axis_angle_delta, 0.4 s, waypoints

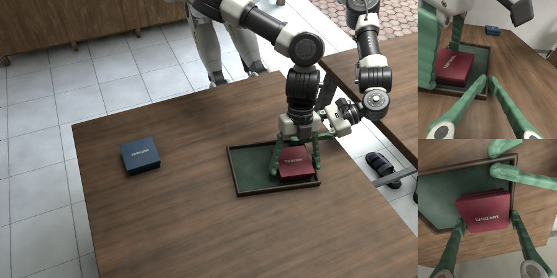R 867 -185 42, 33 -7 -94, 21 98 0, 114. L 763 -125 28, -20 -88 -42, -98 22 0, 7. Camera 1281 -614 825, -59 24 -77, 37 93 0

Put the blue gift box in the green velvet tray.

right position: 0.0 0.0 0.6; gripper: 11.6
left position: 0.0 0.0 0.0; gripper: 0.4
